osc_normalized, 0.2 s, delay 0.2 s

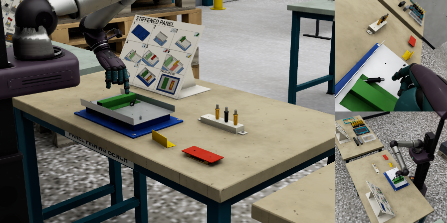R 392 208 100, 0 0 -100, 22 -97 0, 60, tips 15 -4 125, 15 98 126, 6 44 74, -10 41 66, -21 39 60. Camera -415 -1499 653, 48 81 -32, 86 -51 -2

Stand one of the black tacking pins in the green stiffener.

[0.039, -0.044, -0.004, 0.000, 0.002, 0.187, 0.14, 0.001, 0.028, 0.001, 0.000, 0.013, 0.002, 0.000, 0.000, 0.000, 0.000, 0.000, 0.000, 0.000, 0.000, 0.000]
